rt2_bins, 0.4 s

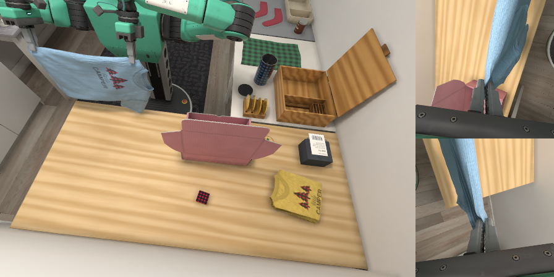R 431 -234 362, 47 0 -88, 88 0 47, 4. L 433 131 365, 46 0 -89, -89 1 -46, 4. Base. Camera 991 431 888, -46 1 -89, -10 99 7

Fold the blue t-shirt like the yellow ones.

0 128 128 130 127 126 128 250 127 128 130 128 126 128 249 128 128 128
